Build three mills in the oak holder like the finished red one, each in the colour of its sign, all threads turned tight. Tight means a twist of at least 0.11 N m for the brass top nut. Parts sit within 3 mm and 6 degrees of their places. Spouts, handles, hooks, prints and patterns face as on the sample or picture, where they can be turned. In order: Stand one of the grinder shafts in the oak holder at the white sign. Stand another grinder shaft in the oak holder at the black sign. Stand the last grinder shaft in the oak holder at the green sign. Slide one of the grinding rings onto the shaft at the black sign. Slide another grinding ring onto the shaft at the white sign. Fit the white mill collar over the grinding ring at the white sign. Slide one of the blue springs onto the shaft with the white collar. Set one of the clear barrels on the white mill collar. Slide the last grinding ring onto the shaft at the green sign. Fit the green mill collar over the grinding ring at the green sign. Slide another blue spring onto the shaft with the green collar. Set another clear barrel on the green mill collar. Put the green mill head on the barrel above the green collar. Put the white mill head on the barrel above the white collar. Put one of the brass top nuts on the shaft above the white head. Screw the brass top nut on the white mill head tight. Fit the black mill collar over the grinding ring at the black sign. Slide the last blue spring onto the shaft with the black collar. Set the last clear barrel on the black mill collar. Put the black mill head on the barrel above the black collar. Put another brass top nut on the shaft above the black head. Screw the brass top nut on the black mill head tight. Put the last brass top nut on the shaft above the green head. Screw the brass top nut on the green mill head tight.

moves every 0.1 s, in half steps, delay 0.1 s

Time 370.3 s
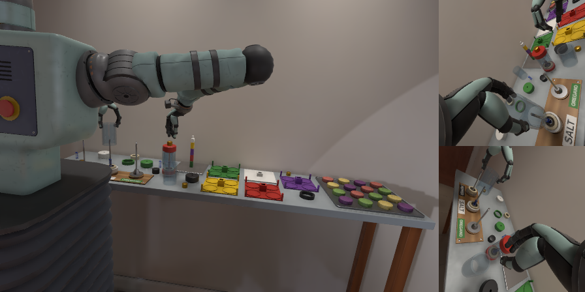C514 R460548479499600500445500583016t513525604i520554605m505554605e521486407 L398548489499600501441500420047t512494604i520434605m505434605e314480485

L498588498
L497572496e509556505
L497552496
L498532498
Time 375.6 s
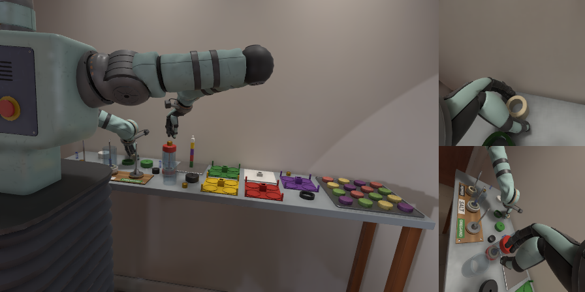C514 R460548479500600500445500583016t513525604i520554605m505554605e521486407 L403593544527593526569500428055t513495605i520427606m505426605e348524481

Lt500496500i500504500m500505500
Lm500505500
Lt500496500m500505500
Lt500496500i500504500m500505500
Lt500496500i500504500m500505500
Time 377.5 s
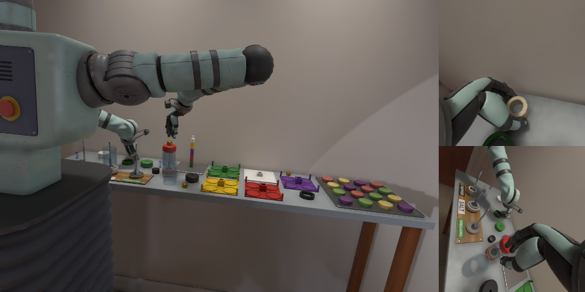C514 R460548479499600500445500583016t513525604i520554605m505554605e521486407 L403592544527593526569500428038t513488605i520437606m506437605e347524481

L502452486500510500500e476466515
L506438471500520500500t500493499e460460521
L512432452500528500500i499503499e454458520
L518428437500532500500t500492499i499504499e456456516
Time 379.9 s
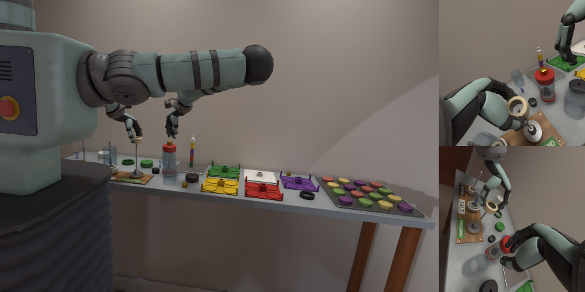C514 R460548479500600500445500583016t512525604i520554605m505554605e521486407 L424559485535594495489498401038t513488605i520437605m506437605e337502488

L496576497
L496580499
L498578498e505552489
L498572498e507542489
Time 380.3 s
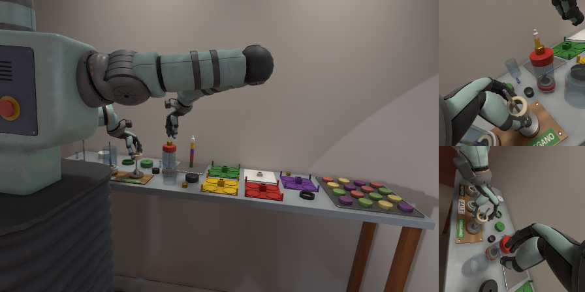C514 R460548479500600500445500583016t513525604i520554605m505554605e521486407 L424575485534594495489498401038t513488605i520437605m506437605e338512486

L498554498e505536489
L498538498e501528492
L497526496
L497516496t501494500i500502500
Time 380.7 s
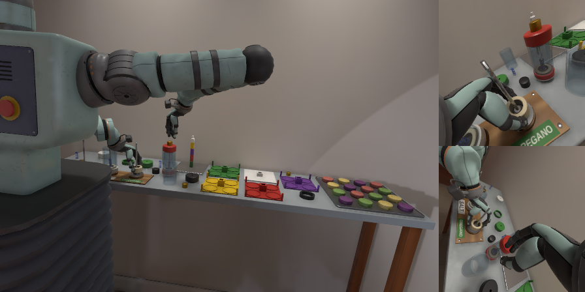C514 R460548479499600500445500583016t512525604i520554605m505554605e521486407 L424587485534594495489498401038t513488605i520437605m506437605e339520484

L498506498t500498500i500501500m500501500
Lt500501500i500499500m500499500
L498498498t500501500i500499500m500498500
Lt500502500i500498500m500498500
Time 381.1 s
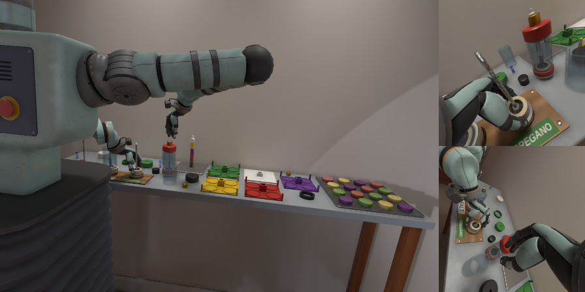C514 R460548479500600500445500583016t513525604i520554605m505554605e521486407 L424589485534594495489499401040t513489605i520436605m506436605e339522484

Lt500502500i500497500m500497500
Lt500506500i500493500m500493500
Li500492500m500492500
Lt500504500
Lt500501500
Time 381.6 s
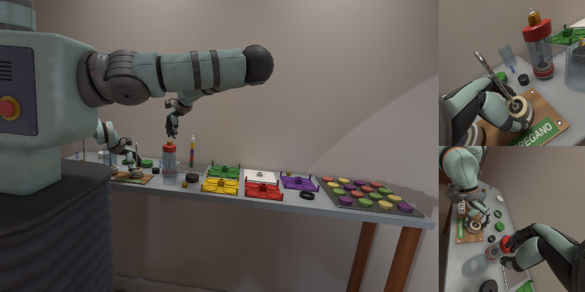C514 R460548479500600500445500583016t513525604i520554605m505554605e521486407 L424589485534594495489498401051t513493605i520430605m506430605e339522484

hold
hold
L498482498t500503500i500497500m500497500
L496466503t500506500i500493500m500493500
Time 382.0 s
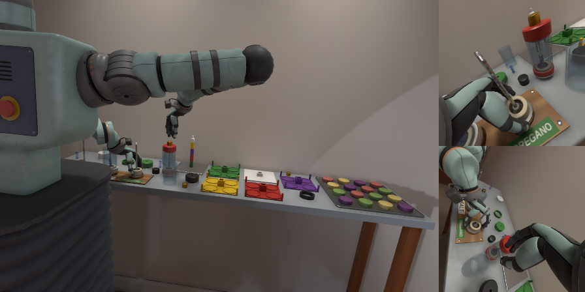C514 R460548479499600500445500583016t513525604i520554605m505554605e521486407 L424587485534594495489499401056t513495605i520427605m506426605e339522484

L488448516500504500500
L478436533500506498500e466446517
L465440559500508498500e450440517
L454452579500510498500e441444512
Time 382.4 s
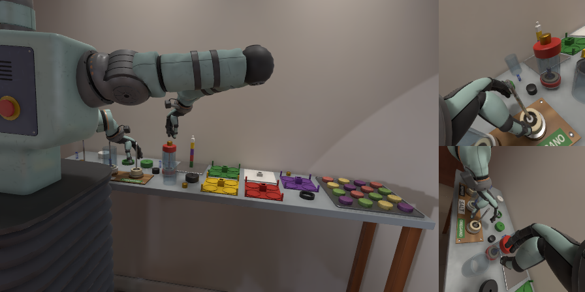C514 R460548479499600500445500583016t513525604i520554605m505554605e521486407 L421577491535594494486499401067t513500605i520421605m506420605e335515486

L447466588500508498500
L446480592502508498500
L446500594502510498500
L447518590502508498500
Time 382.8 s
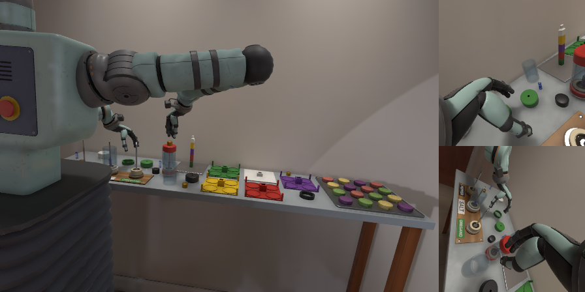C514 R460548479500600500445500583016t513525604i520554605m505554605e521486407 L410572511535593491479499402068t513501605i520421605m506420605e321505488

L455542574502508498500
L463560559502508500500e497526496
L478558533500506500500
L490544513
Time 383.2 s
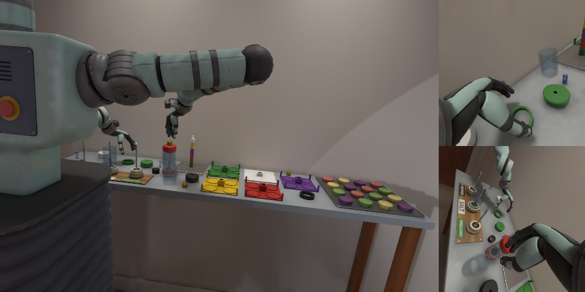C514 R460548479500600500445500583016t513525604i520554605m505554605e521486407 L401582526535593490473500404068t513501605i520421605m506420605e316508486

L496522501502502500500
L497504496
hold
hold
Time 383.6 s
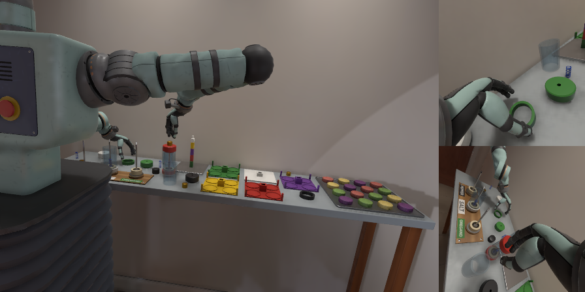C514 R460548479500600500445500583016t512525604i520554605m505554605e521486406 L401587527535593489471500404068t513501605i520421605m506420605e316512486

L500512498
L499526496
L497530496
L497528496500500498500
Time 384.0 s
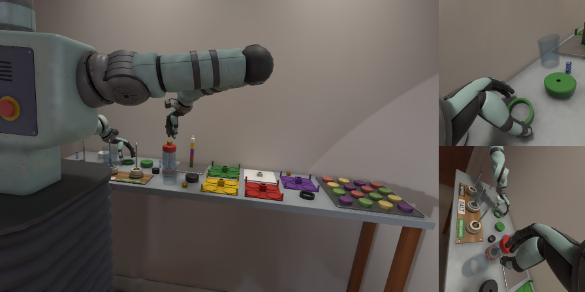C514 R460548479500600500445500583016t513525604i520554605m505554605e521486407 L401591527535593489471500404068t513501605i520421605m506420605e317515485

L500516498
L498502498
Lm499500500
L498500498t500498500i500503500m499503500
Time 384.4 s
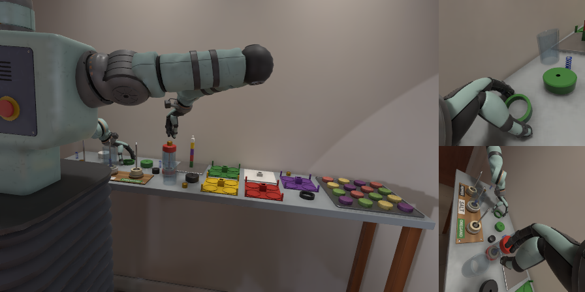C514 R460548479500600500445500583016t512525604i520554605m505554605e521486407 L401594527536593490471500404068t513501605i520421605m506420605e318518485

Lt500496500i500505500m499505500
Li500505500m499506501
Lt500496500i500505500
Lt500496500i500505500m500506501
Lt500496500i500505500
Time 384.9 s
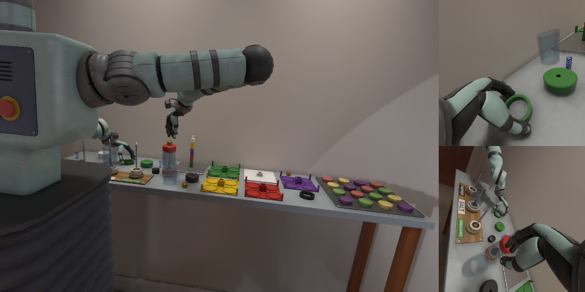C514 R460548479499600500445500583016t513525604i520554605m505554605e521486407 L401594527536593490471501404060t513497605i520426605m506422605e318518485

Lt500496500i500505500
Lt499500500i500501500m499505500
Lt500501500
Lm499505500
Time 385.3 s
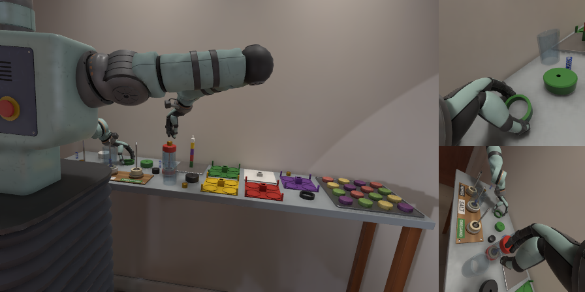C514 R460548479500600500445500583016t512525604i520554605m505554605e521486407 L401594527536593490471501404055t513495605i520429605m506426605e317518485

Lm499505500
hold
Lm499505500
Lm499505500
hold
Lm500505500
Lm500505500
hold
Lt500499500i500501500m499501500
Lt500494500i500503500m499502500
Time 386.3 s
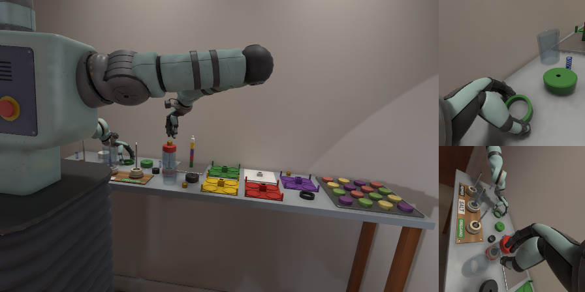C514 R460548479500600500445500583016t513525604i520554605m505554605e521486407 L401594527536593490471501404052t513495605i520430605m506430605e318518485

Lt500492500i500504500m499503500
hold
Li499504500m499504500
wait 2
L497488496
L497470496498498500500
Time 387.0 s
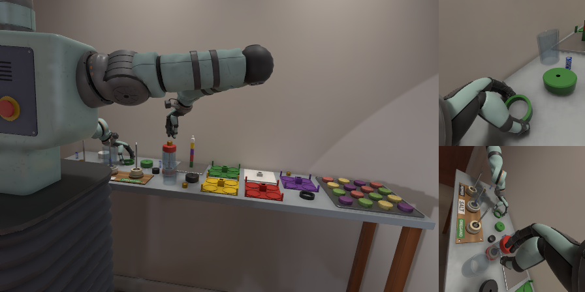C514 R460548479500600500445500583016t513525604i520554605m505554605e521486407 L401594527536593490471500404051t513494605i520430605m505430605e318518485

L499446494498496500500e495458509
L504426487500496500500e493448509
L510414472500494500500e493446507
L519410459500492500500
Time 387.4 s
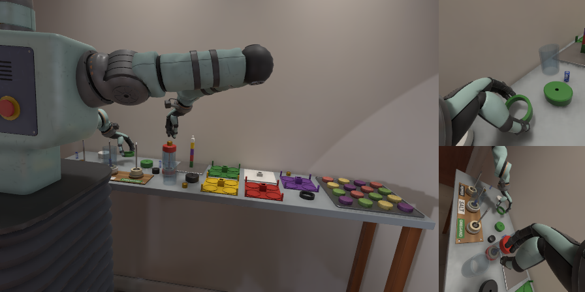C514 R460548479500600500445500583016t512525604i520554605m505554605e521486407 L402581525536593490474500403051t513494605i520431605m505431605e316511486

L527414448500492500500
L532420437500494500500
L535428431498494500500e525456507
L539436426498492500500e539456507
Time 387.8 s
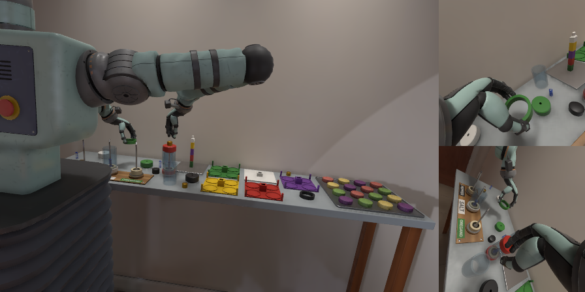C514 R460548479499600500445500583016t512525604i520554605m505554605e521486407 L408563513537593493480500402051t513494605i520431605m505431605e316501487

L544444420500492500500
L546452417500494500500
L544468418500494500500
L540482422500494500500
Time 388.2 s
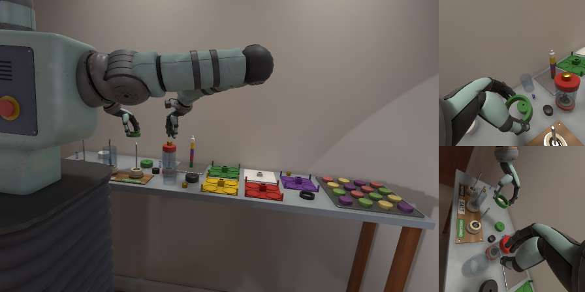C514 R460548479500600500445500583016t512525604i520554605m505554605e521486407 L418553496537593495486500401051t513494605i520431605m505431605e326493488

L529500442498496500500
L516512466498498500500
L504510485
hold
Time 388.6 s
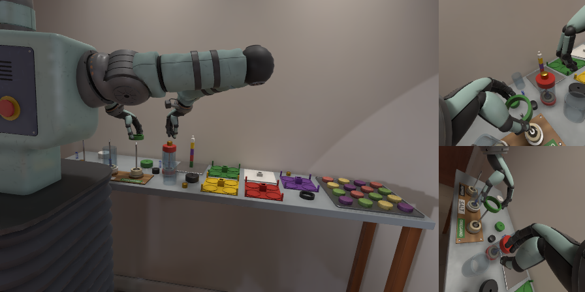C514 R461548479499600500445500583016t513525604i520554605m505554605e521486407 L424554486537593495489500401051t513494605i520431605m505431605e337493488

hold
L498498498
L499500496
L499514496504500501500e512504498
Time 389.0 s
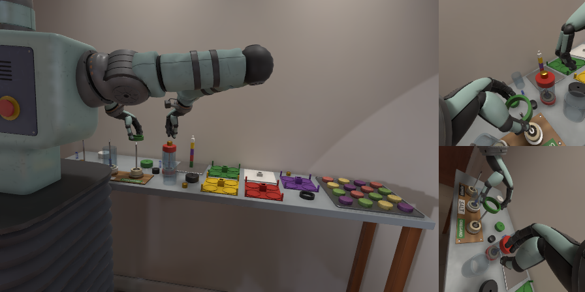C514 R460548479500600500445500583016t512525604i520554605m505554605e521486407 L424554486537593495488499401051t513494605i520431605m505431605e337493488

L498534498506500503500t499493500i500504500m501504499
L498558498
L498578498
L496588499e503582494
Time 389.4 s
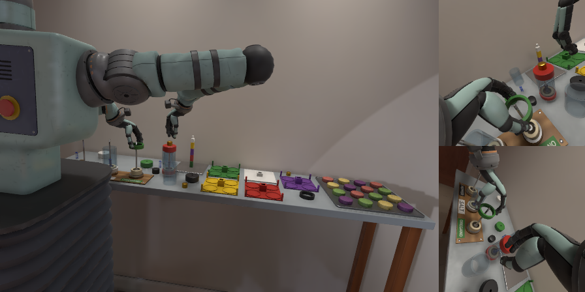C514 R460548479499600500445500583016t513525604i520554605m505554605e521486407 L424567486536593498488502401051t512494605i520431605m506431605e340501488

L498586498e492604487
L497568496e485598482
L496550497e492562483
L498536498
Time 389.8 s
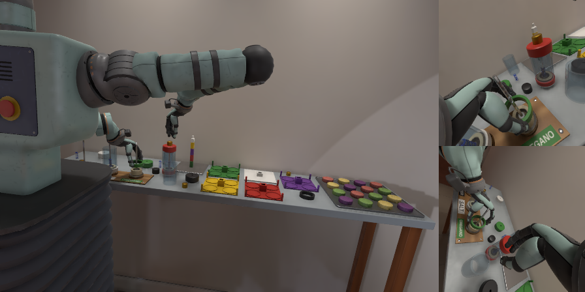C514 R460548479500600500445500583016t512525604i520554605m505554605e521486407 L424582485535593497488502401051t511494605i520431605m506431605e338517485

L498528498
L498524498
L498520498t501495500i500503500m500503500
L498510498500498500500t500498500i500501500m500501500
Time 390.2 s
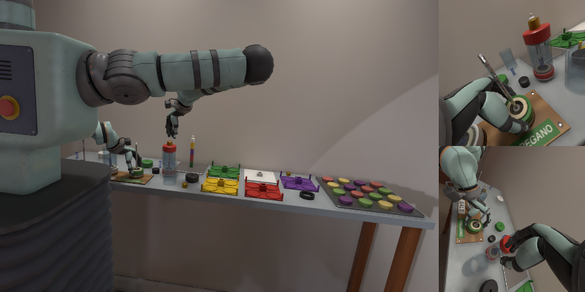C514 R460548479499600500445500583016t513525604i520554605m505554605e521486407 L424589485536593498488502401051t511494605i520431605m506431605e338524483

L498502498t500501500i500499500m500499500e497514496
Lt500501500i500498500m500499500e496514497
Lt500502500i500498500m500498500
L498496498t500503500i500497500m500497500
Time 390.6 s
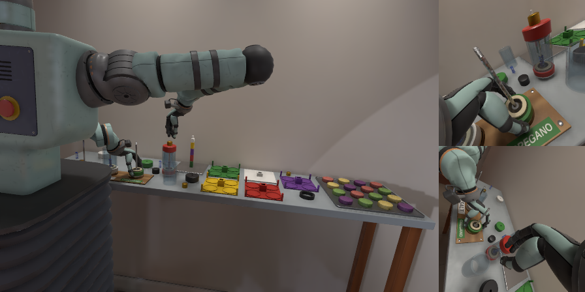C514 R460548479500600500445500583016t512525604i520554605m505554605e521486407 L424590485536593498489502401054t512496605i520429606m506430605e338526482

Lt500506500i500493500m500492500
Li500492500m500492500
Lt501503500
Lt501500500
